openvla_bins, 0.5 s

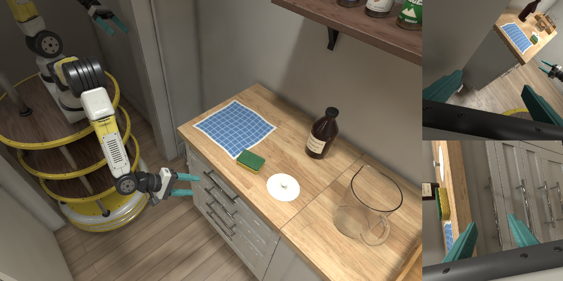R -69 173 1063, 83 14 54, -38 85 37, 58. L -451 -535 1354, 70 70 12, -27 42 -87, 110. Camera 1018, -2 -66 -75

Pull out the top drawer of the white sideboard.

136 139 140 143 127 129 134 128 128 128 128 128 128 255
